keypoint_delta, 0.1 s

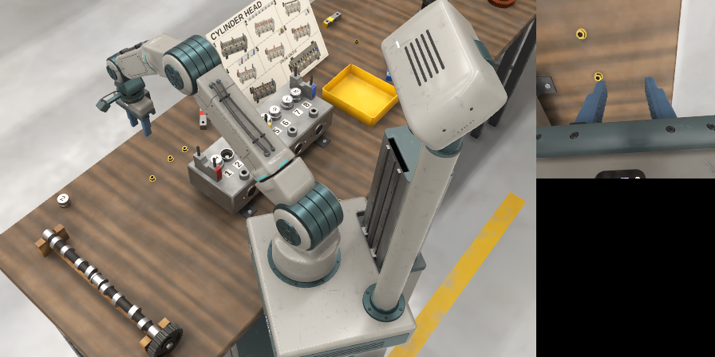R -357 1183 1083, 1 100 0, -76 1 65, 45. Base. Camera 1312, 0 80 61, 100 0 0

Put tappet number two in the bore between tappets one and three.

R455509470500500499500500499
